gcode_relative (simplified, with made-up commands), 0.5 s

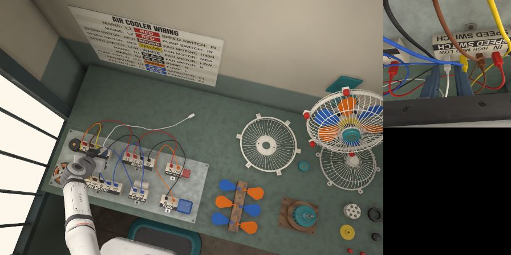R 492 290 77, 53 0 -85, 2 100 1, 22. Base. Camera 362 -116 1255, 26 6 -96, 24 -97 0

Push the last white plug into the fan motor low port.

G91 G1 X-7.7 Y-3.6 Z58.9 A-9.3 B-4.8 C15.3 S21.7
